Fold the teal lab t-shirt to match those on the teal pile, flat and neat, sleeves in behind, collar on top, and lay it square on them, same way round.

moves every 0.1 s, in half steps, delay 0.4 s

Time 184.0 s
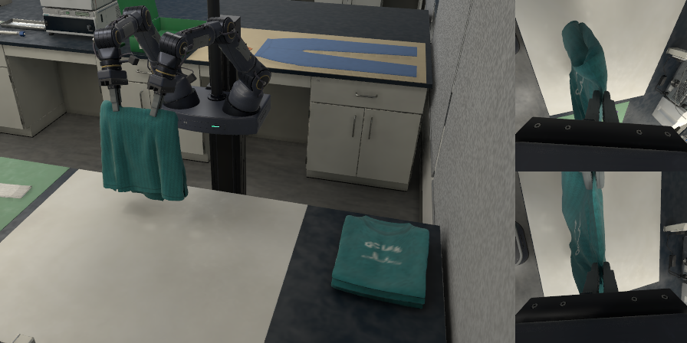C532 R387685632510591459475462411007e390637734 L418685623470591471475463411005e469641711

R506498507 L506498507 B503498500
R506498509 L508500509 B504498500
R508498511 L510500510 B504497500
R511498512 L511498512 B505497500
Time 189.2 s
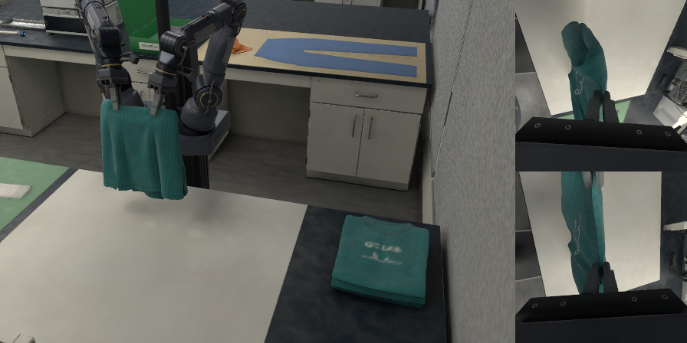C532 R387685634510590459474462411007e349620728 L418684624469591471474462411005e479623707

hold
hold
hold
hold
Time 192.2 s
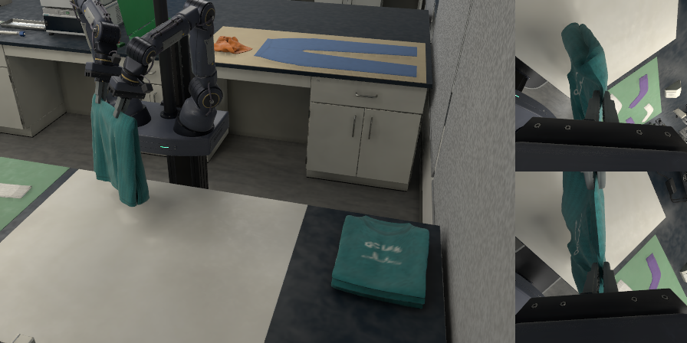C532 R367685648483591461425463445006e342619740 L386685621458591496425463445005e449622690

R475504517500534502500 L442504508498532502500
R477504517500532502500 L445506509500532502500
R479504517500530502500 L447506509500532502500
R480506514500530502500 L449506508500530502500
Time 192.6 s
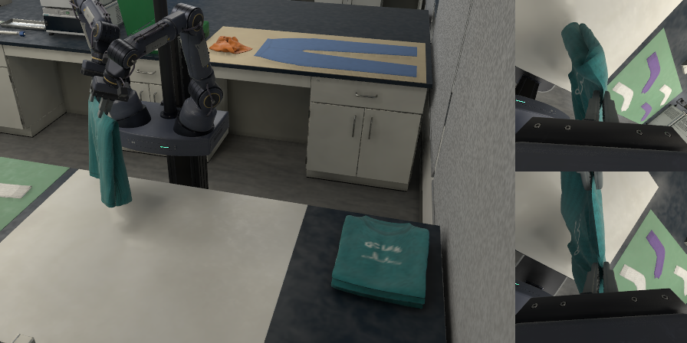C532 R361685652474591467414463466006e342619740 L373685622459591506414463466005e439625683

R482508514500528502500 L451506508498528502500e454526477
R484506511498526500500 L455506507498526502500
R484506511498524502500e516498497 L457506509498524502500
R486506511500522502500e518498496 L461506510498522502500
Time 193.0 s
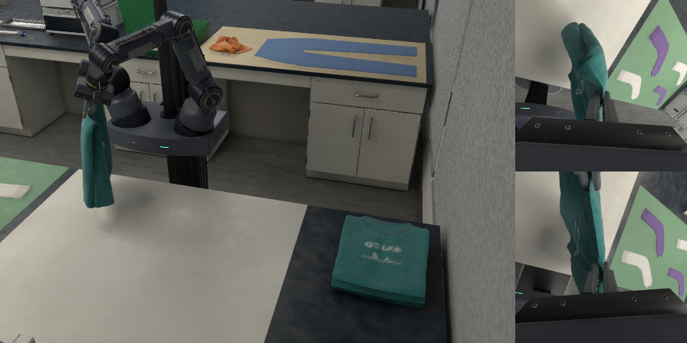C532 R356686655465590474409461487006e344619739 L361686623460590516409462487005e430631676

R489506508500520502500 L467506509498520502500
R491504508500518502500 L471504506500518502500
R491504508500516500500 L473504506500516500500
R493504506500514500500 L475504507500514500500
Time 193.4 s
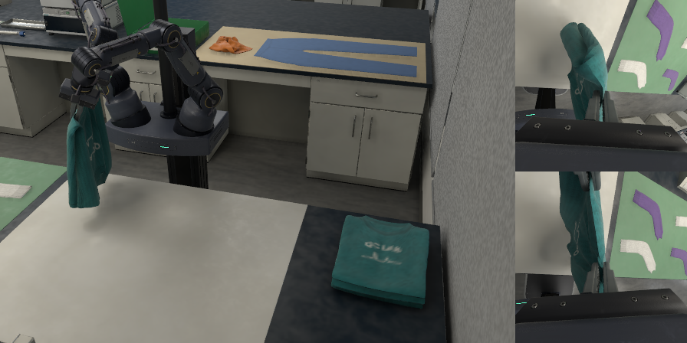C532 R352688657460590481408460505006e346619739 L351688625463590523408461505005e422636672

R493504506500514502500 L475504509498514502500
R495502505500514502500 L479504508498514502500
R495502505500512500500 L481502506500512502500
L489500504
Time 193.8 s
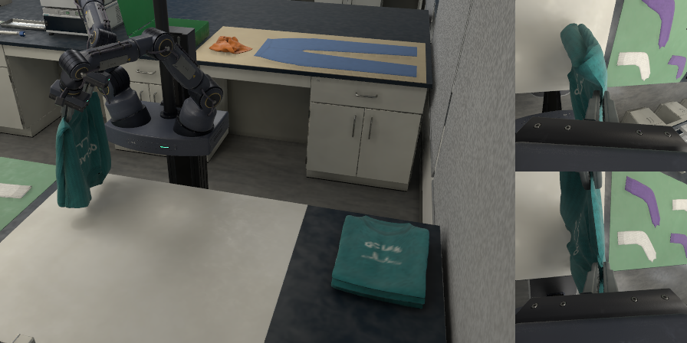C532 R350689658458590486410460516006e348619737 L344689626465590528410460516005e416642668

hold
hold
hold
hold
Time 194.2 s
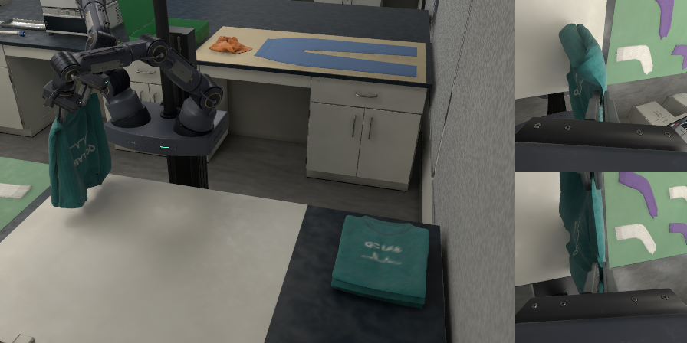C532 R348690658456589490412459524006e349618736 L340690627467589531412459524005e413645667

R502498502
hold
R504498501
hold
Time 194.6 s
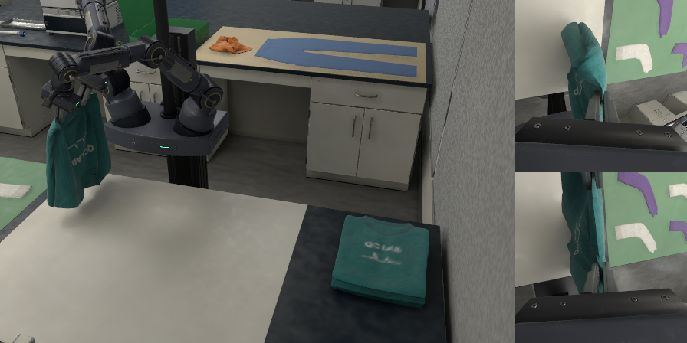C532 R348690659456589491412460524006e349618736 L339690627467589531412459524005e412646666

hold
hold
hold
R502508502 L502508502
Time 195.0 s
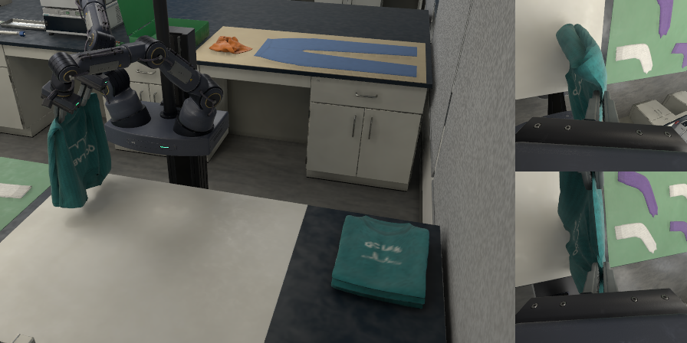C532 R348690658456589491412460524006e350618736 L339690627467589531412459524005e412646666

R504518501 L504518501
R506524501 L506524501
R507524503 L508524500
R507524503 L508524500
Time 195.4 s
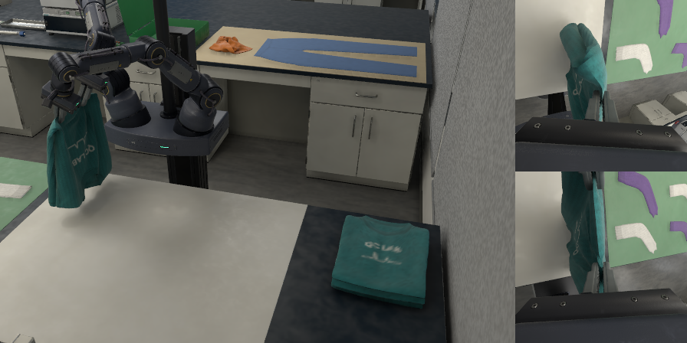C532 R348691658456589491412460524006e350618736 L339691627467589531412459524005e412646666

R508524500 L508524500
R510528500 L510526498
R512528500 L512528498
R516530499 L516530497
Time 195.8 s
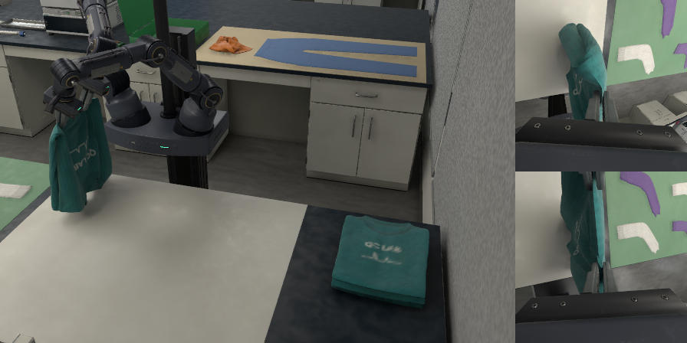C532 R349696658456589491412459524006e352619734 L340696627467589531412459524005e414645666

R518532498 L518532498
R522534498 L522534498
R526536497 L525536495
R527538494 L529536494
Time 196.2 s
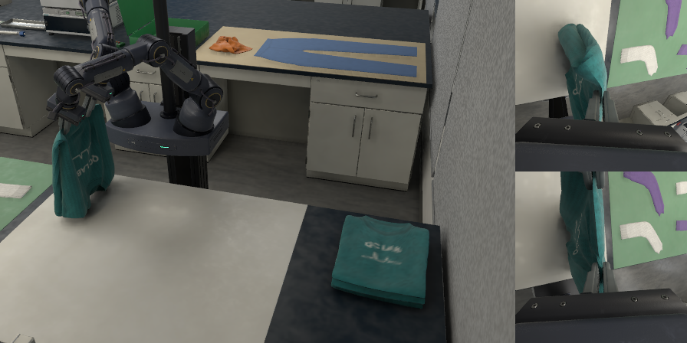C532 R351702657456589491412459524006e355619731 L342702627467589531412459524005e415644666

R529538494 L529538494
R532540496500502500500 L531540494
R535542493 L535542493
R537544492 L539544492
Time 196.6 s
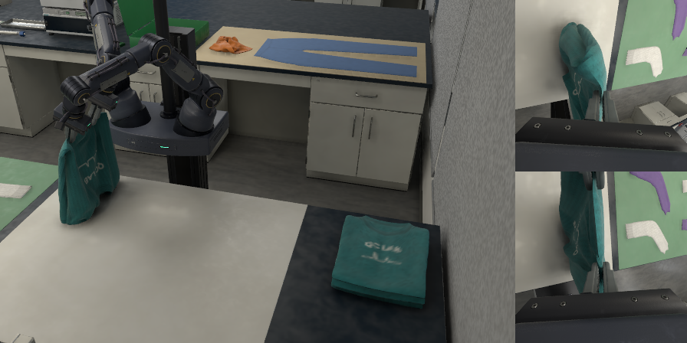C532 R356710656456589491412459524006e361620726 L347710625467589531412459524005e418643665

R541546492 L541546492
R541546492 L541546492
R543546491 L543546489
R545548491498500502500 L545548489e509508486
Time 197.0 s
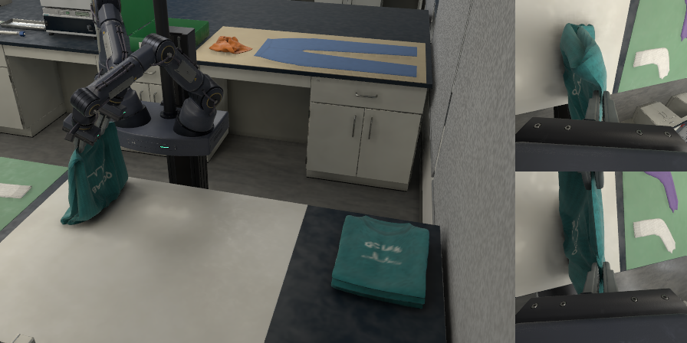C532 R362718655456589491412459525006e368621722 L353718624467589531412459524005e420643663

R547550490 L547550490
R547548490500500500500 L547550490
R549548488 L547548488498502502500
R547548488500500500500 L547548488
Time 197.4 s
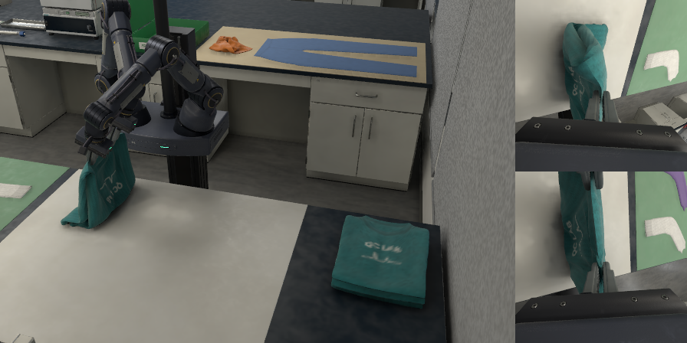C532 R372730652456589491412459525006e380627713 L363730621467589531412459524005e424644660

R547548490e550540475 L547548488
R545546491 L547546488500500500500
R545546491 L545544491
R545546491500500500500 L543546491
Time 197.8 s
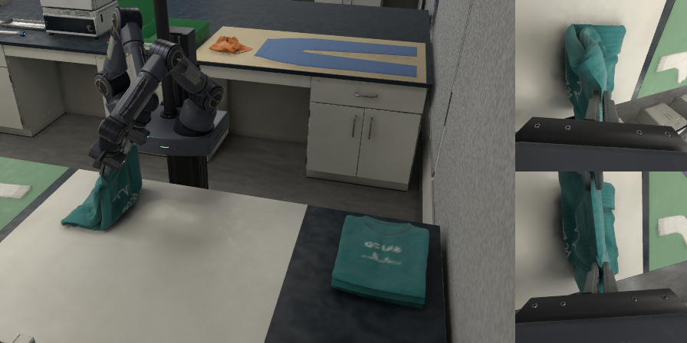C532 R382741649455589491413458525006e390635706 L373741618466589531413458525005e428647655

R541544492 L541544490
R539542492 L541542490
R539540492500500500500 L539540492498500502500
R537540492 L537540492
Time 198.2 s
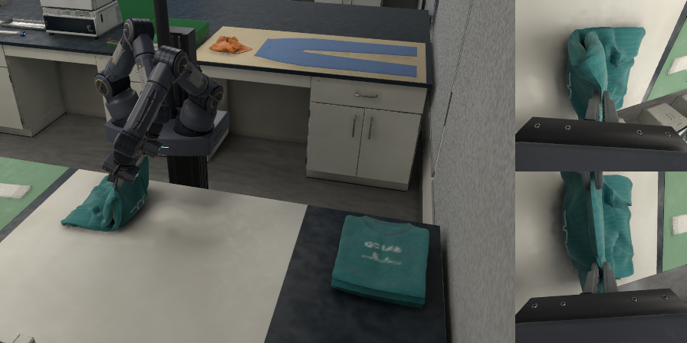C532 R391750647454589491413458525006e398641702 L382750616466588532413457524005e431650652

R535536493 L535536493
R533532493 L533532491500500500500
R531530494500500500500 L531528494
R529526494 L529526494
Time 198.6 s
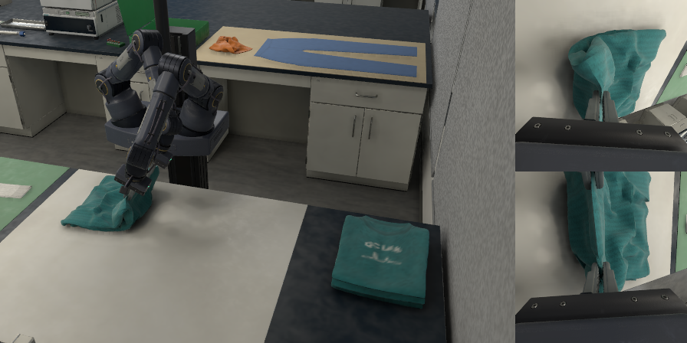C532 R401760644454588492413457524006e406652697 L392760613465588531413457524005e436655646

R527524494 L527524494
R525522495498500500500 L525522495
R524520495 L524520495
R524516495 L522516496
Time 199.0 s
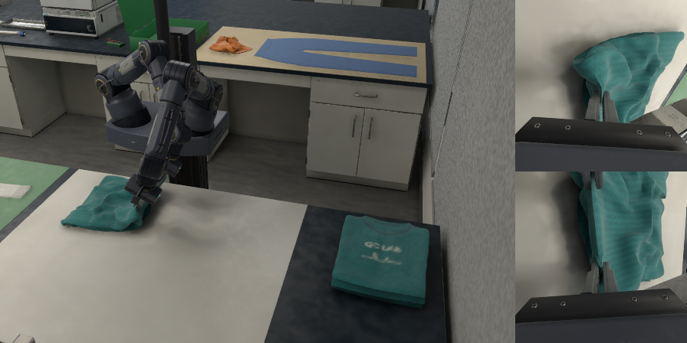C532 R408768642453588492413456524006e411660694 L399768611464588532413456524005e439660643

R522514496 L522514496
R520514498 L522512496
R520512498 L520512496
R520510496 L520512496e503514493
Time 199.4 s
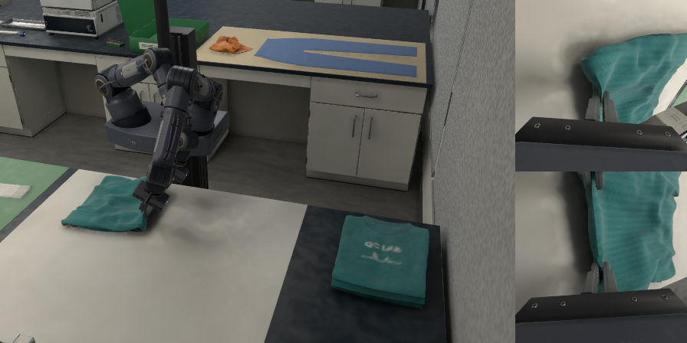C532 R413772640453588491413456524006e414666693 L405773609464588532413456524005e442663641

R518510496 L518510496e501512494
R510506500 L510506498
hold
hold
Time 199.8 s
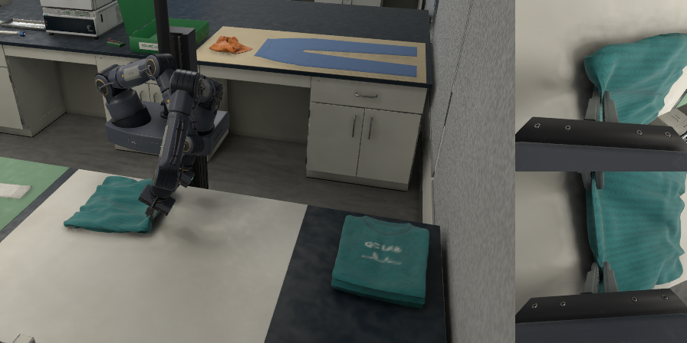C532 R418775639453588491413456524006e416670692 L409776608464588532413456524005e444665639

hold
hold
hold
R496500501
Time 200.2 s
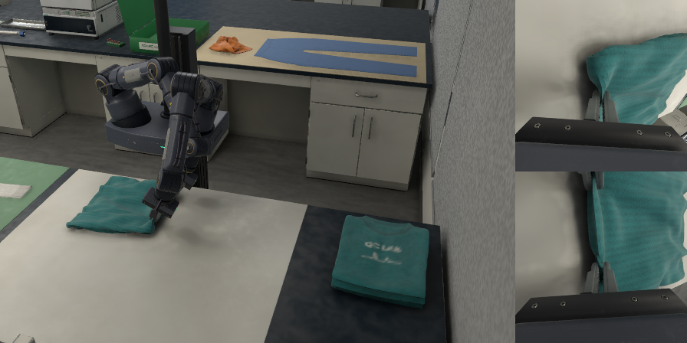C532 R420777638453588491413456524006e416672692 L411777607464588532413456524005e444666639

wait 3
R498498502500500500522 L500500502500500500523
hold
hold
L498498502
hold
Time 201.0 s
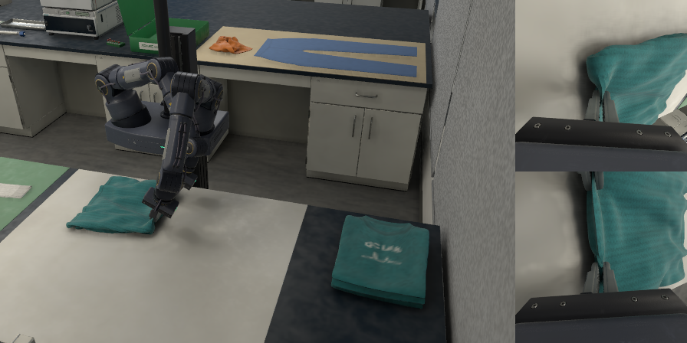C532 R420777638453588491413456524006e416672692 L411777607464588532413456524005e444666639

hold
hold
hold
hold
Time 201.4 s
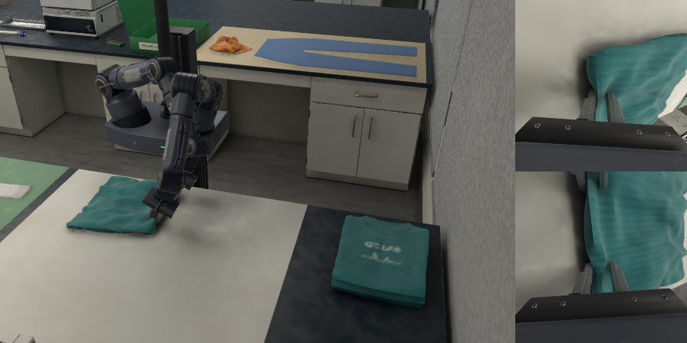C532 R420777638453588491413456524028e416672692 L411777607464588532413456524028e444666639

hold
L496498503
L496498501
hold
L498498502
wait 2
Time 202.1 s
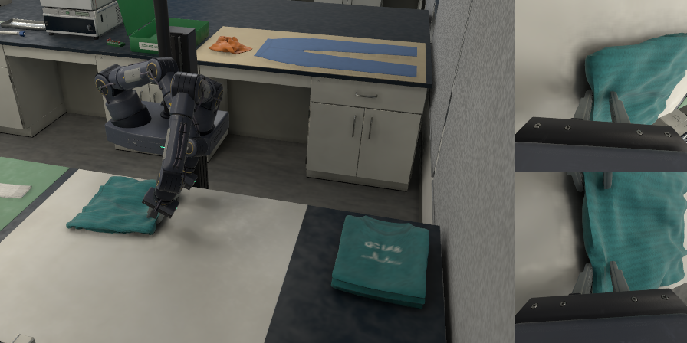C532 R420777638453588491413456524028e416672692 L411777607464588532413456524028e444666639

R506492501 L506492499
R515482501500500498500 L513482495500500498500e521494502
R520478500499500496500 L519478494499500496500e523490503
R518478500499500496503 L517476494499500496503
R513476503499500496500 L511476494499500496500
R507474507499500494500 L505474495497500495504e506486507
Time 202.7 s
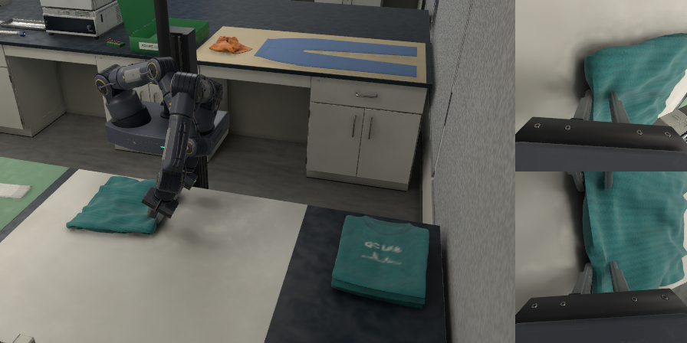C532 R421776638453588491413456524028e416671692 L412776607464588532413456524028e446665639

R504472507498498492500 L499472496496496493500
R504468507498496490500 L499468494494492491505
R502466510500492488500 L496466493492490489500
R500466512503488487503 L496466493492486489500
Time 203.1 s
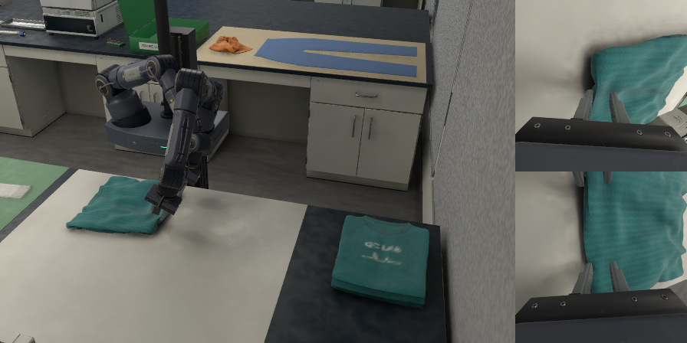C532 R424771638456589491412459524031e415668693 L415771605467589531412459524028e448662640

R500470512503486487500 L496470491494482489500
R500476512503486487500 L496476491495482487500
R498484513503484487500 L493484493497482486500
R493488514503482487500 L487488495498480488503
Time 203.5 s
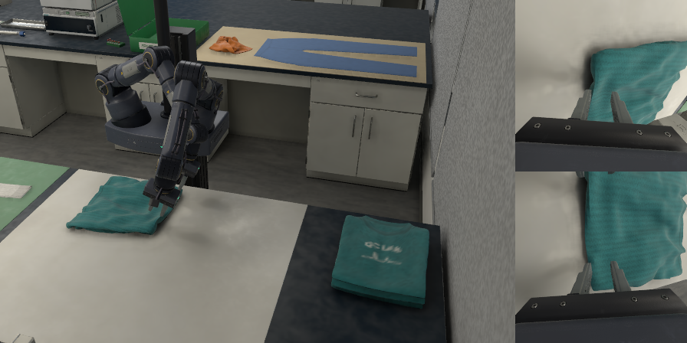C532 R425765640463592489408466520034e411659695 L415765603471593525408466521033e446655645

R485492517505480487500 L479492496498480488500
R477492519508478488503 L471492498500478488504
R468492521508476488500 L461490500502474487500
R458492523508474488504 L454490503502472487500
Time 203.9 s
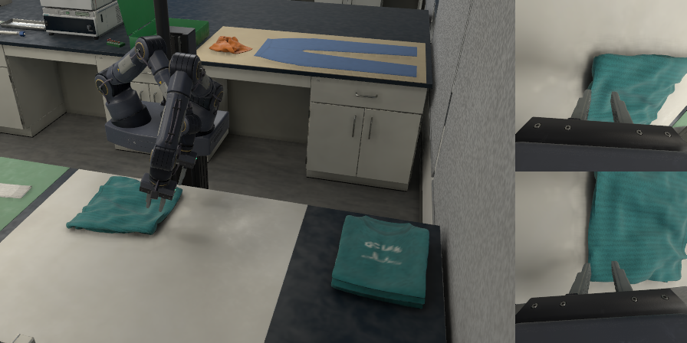C532 R425760642474596487404475508034e404651696 L414760601477596518403475508033e441652648

R450492525508474488500 L444492507502472487500
R444492526510472488500 L438494507503470487500
R439494529510468490500 L432494508503468487503
R433494530511466492500 L428494509504466489500
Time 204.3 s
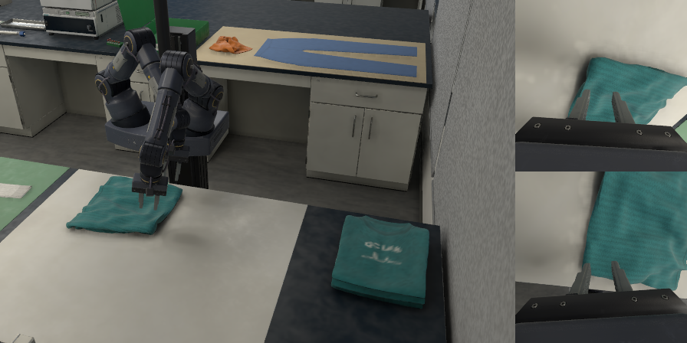C532 R421759645484598489402483493034e396645695 L408759600482597515402483493037e434651650

R429496531511466494500 L425494511504466491500
R431496531509466494500 L425496513505466493500
R435498530507466496500 L427498513503466495500
R438498527506468499500 L435498509502466498500
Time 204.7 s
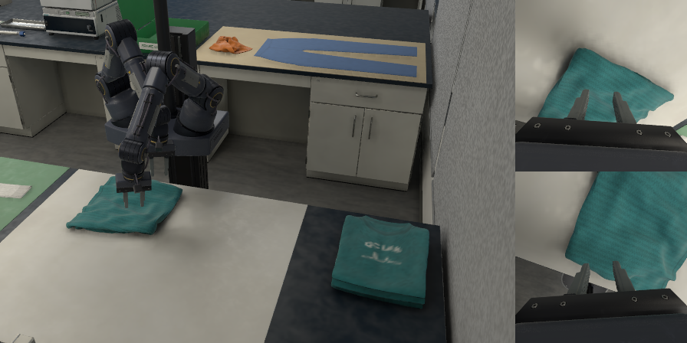C532 R408758651495600493405493468038e377637692 L394758601489598514405494468040e420654654

R444498526504468499500 L440498508502466500500
R446500525500466500500 L442500508500466500500
R450502527500464500500 L444502507500466500500
R450506527500464500500 L446504507498464498500
